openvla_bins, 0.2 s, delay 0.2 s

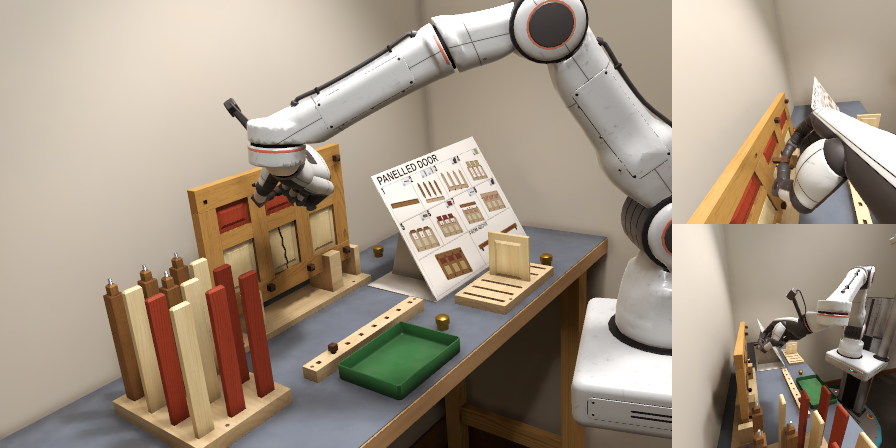R -121 -50 1273, -44 52 73, 69 -33 64, 0, tips 24 52 154, 26 81 156, 9 62 91, -14 58 82, -31 59 74. Base. Camera 610, -11 -95 -30

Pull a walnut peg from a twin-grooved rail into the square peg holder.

145 152 123 127 110 71 0 128 128 128 128 128 128 128 128 128 128 128 128 128 128 128 128 128 128
